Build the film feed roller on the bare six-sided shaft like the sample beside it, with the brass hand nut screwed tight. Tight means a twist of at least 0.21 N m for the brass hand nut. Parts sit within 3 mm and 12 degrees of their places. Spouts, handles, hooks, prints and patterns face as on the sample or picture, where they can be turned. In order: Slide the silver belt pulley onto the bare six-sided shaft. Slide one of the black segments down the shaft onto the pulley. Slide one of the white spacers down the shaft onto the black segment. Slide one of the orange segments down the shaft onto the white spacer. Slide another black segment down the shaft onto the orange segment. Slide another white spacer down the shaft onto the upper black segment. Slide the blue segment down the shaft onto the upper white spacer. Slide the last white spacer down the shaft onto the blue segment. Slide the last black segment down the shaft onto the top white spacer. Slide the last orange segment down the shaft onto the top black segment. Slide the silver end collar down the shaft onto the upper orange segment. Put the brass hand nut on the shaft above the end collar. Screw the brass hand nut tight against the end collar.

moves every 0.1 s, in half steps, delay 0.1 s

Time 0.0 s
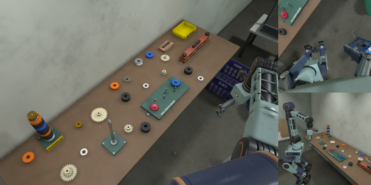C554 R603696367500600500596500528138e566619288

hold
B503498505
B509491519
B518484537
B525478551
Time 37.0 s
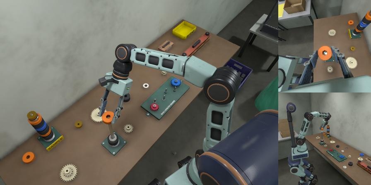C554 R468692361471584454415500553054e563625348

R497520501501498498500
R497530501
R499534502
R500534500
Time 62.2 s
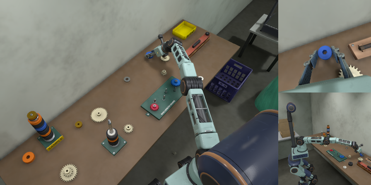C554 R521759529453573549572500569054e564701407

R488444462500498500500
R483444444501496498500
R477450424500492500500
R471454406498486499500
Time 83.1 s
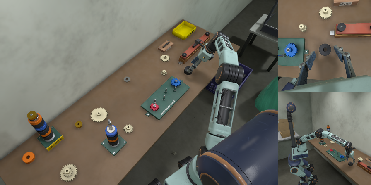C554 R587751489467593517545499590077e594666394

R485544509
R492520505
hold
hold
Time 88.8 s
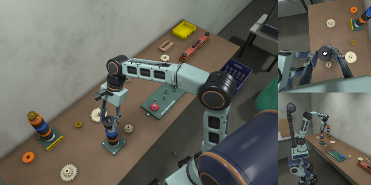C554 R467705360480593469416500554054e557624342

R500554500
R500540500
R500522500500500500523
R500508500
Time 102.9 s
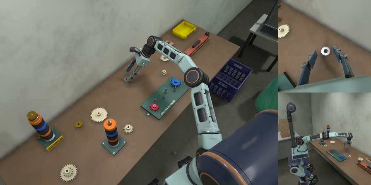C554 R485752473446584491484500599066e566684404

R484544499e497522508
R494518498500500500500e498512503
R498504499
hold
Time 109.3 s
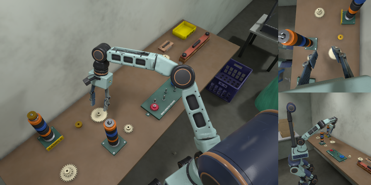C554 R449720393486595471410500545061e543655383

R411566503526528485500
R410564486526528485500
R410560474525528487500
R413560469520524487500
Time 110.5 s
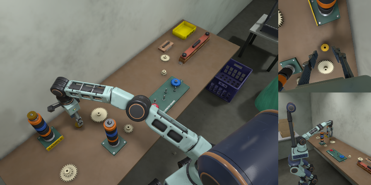C554 R416747388499600500430499571061e500680362

R498532499
R499556502
R499566502500500500466e502524515
R499550502
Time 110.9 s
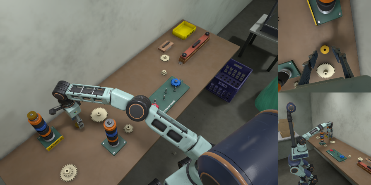C554 R415758388500600500430500571059e500683364

R499524502
R500506500
hold
hold
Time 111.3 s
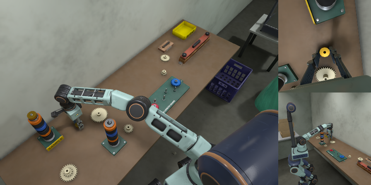C554 R415760388499600500430499571038e500684365

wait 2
R500500500
R501486498
R502466497
R510436495500496500500
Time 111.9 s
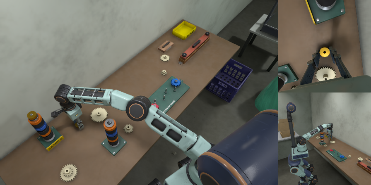C554 R415760388500600500430500571038e500684365

R519412488500494500500
R531402481500488500500
R539400475500482500500
R543404473498478499500
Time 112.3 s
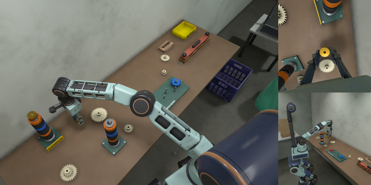C554 R419743386499600501426499567038e505672365

R543402473498478499500e545438500
R543402473498478499500e544444497
R545402474498478499500e541448491
R543404473498482499500e537452486
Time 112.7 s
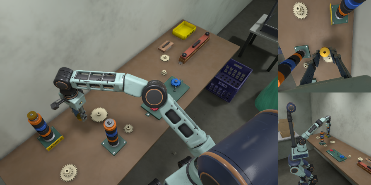C554 R429722380499600501416499554038e516657364

R543406473500488500500e537452483
R550412470501494498500e545450481
R561418463
R571436455498500499500
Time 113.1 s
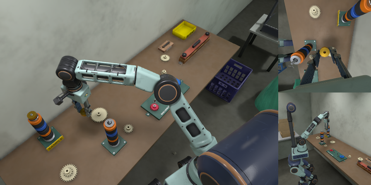C554 R439701373499600501411499545038e526645361

R579454450
R584472449
R581490450
R562502461
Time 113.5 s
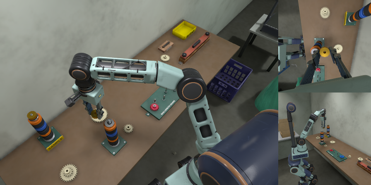C554 R456691363499600501411498545038e543632354

R538504477
R516504489
hold
hold
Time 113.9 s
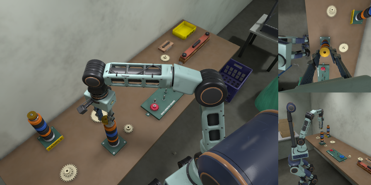C554 R465692357499600501411499545038e553626346

R499498502
hold
hold
R505502510
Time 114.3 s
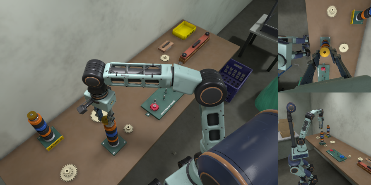C554 R465691357500600500411499545038e553626347

R509506520
R511514521500502500500
R507520516
R504520509
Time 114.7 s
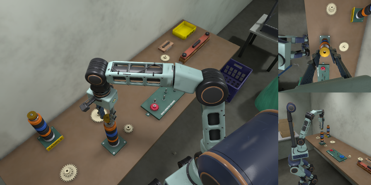C554 R467694360500600500411500546038e554626347

R502518504
R500516500
R500516500
R500516500
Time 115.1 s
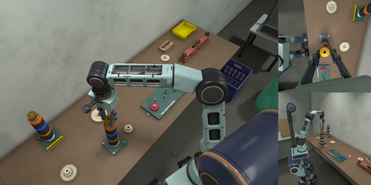C554 R467698361500600500411500546038e554626348

R500514500
R500508500
hold
hold
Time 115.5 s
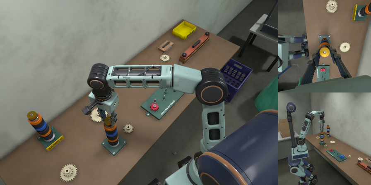C554 R467700361500600500411500546038e554626348

R500502500500528500500
R500502500500556500500
R500502500500578500500
R500502500500596500500e498496485
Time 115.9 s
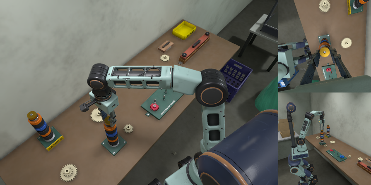C554 R467700361500600500427499569038e554626346

R500502500500600500500
R502502501500600500500
R502502501500602500500
R501502498500602500500
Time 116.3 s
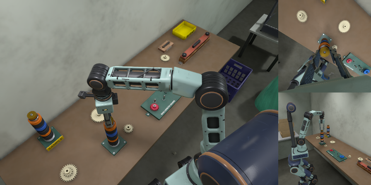C554 R467700361499600501495499600038e553625343

R501502498498602499500
R501502498498602499500
R501502498498602499500
R501502498498602499500
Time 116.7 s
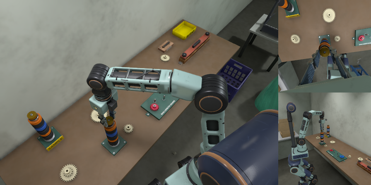C554 R467700361499600501566500575038e552624339

R501502498498602499500
R501504498498600499500
R501504498498600499500
R499504497498600499500
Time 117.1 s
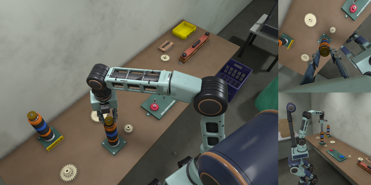C554 R467700361500600501600500508038e551623337

R499504497498602499500e497502501
R499504497498602499500
R499504497498600499500
R498504499498602499500
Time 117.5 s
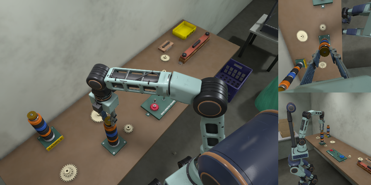C554 R467700361500600501577501436038e551623335

R498504499500600500500
R498504499500598500500
R498504499500580500500
R498504499500554500500
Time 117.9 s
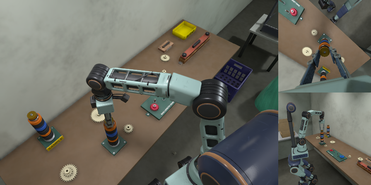C554 R468700361500600501514501401038e550623334

R498504499500528500500
hold
hold
R498504499499498502518
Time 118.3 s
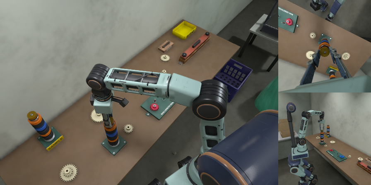C554 R468700361500600501496501400038e550623333

hold
R497502501500500500500
hold
R500500500500494500500
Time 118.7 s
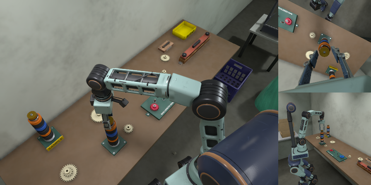C554 R467701361500600500496500400056e550623333

R502500501500472500500
R500498500500446500500
R500500500500418500500
R500500500500398500500
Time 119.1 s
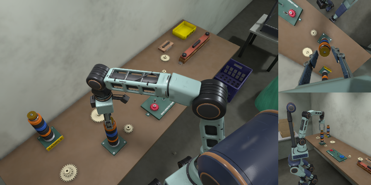C554 R467700361500600500525500403056e550623334

R500500500500392500500
R500500500500392500500
R500500500500390500500e505502515
R500500500500390500500
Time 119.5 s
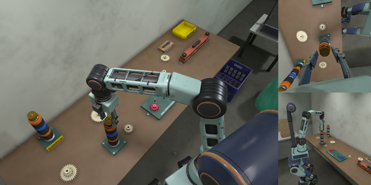C554 R467701361500600501587500451056e550623335

R500500500500390500500
R500500500500390500500
R500500500500390500500
R500500500500390500500
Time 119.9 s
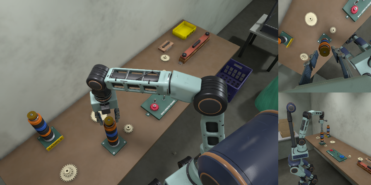C554 R467701361500600501595500531056e551624337

R500500500500390500500
R500500500500390500500
R500500500500390500500
R500500500500392500500e505504522
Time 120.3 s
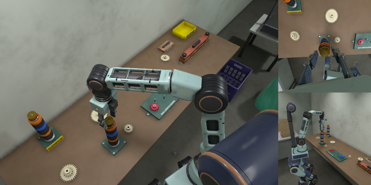C554 R467701361500600501541499591056e552624339

R500500500500390500500
R500500500500392500500
R500500500500390500500
R500500500500390500500
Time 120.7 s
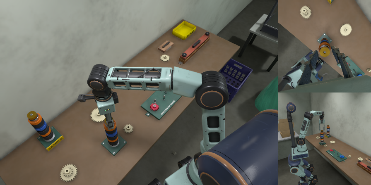C554 R467701361500600501460499592056e553625343

R500500500500390500500
R500500500500390500500
R500500500500390500500e506512535
R500500500500392500500
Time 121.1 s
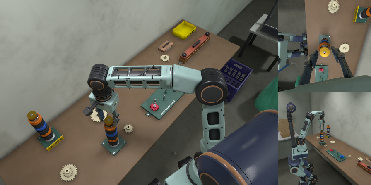C554 R467700361500600501405500532056e554626348

R500500500500390500500
R500500500500390500500
R500502500499390502500
R500502500500396500500
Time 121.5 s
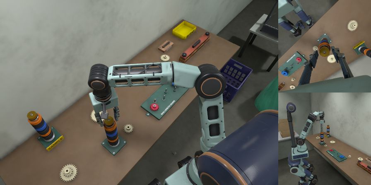C554 R467700361500600501413500451056e555629356

R501500498500424500500
R498500499500454500471
R502500501500478500500e499510516
R500500500500492500500
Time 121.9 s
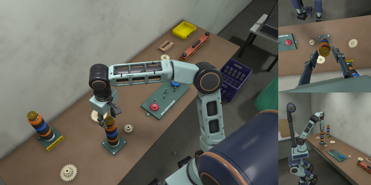C554 R467701361500600501447500415052e555633363

hold
hold
hold
hold
